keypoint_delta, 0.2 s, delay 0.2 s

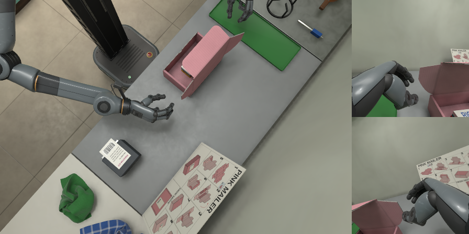R -33 805 166, 74 46 48, 60 -16 -78, 32, tips 17 22 124, 26 71 125, 6 71 125, -13 40 67. L 252 832 532, -21 69 -69, -83 25 51, 31, tips 16 -23 123, 26 -71 125, 6 -70 125, -13 -40 67. Base. Camera 1011, 1 99 13, 100 -1 0

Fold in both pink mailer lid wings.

R511505493502492503493508506t500500500i500500500m500501500r500500500 L543487480463471494478494496t500500500i500500500m500500500r500500500 B500500500
